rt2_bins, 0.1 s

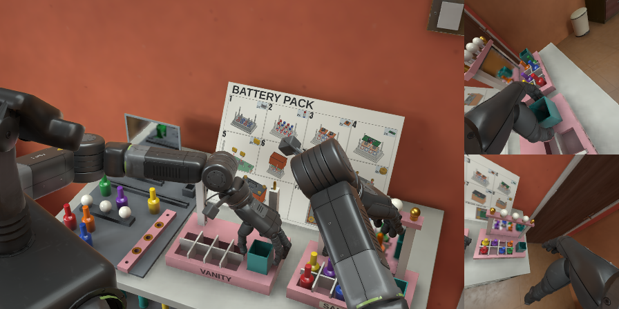R 459 -292 343, -1 0 -100, 96 -26 0, 96, tips 15 -12 123, 21 106 124, 4 106 125, -13 107 122, -28 104 102. L 524 -36 72, -2 0 -100, -38 93 1, 64, tips 14 -7 124, 23 -86 126, 6 -87 125, -10 -41 61, -22 -40 55. Camera -201 -626 1039, 59 55 -59, 68 -73 -1

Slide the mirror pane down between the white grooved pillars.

0 128 128 128 128 128 128 0 128 128 128 128 128 128 128 128 128 128 128 128 128 128 128 128 128 134 128 128 128 87 128 128 128 128 128 128 128 128 128 128 128 129 128 128 129
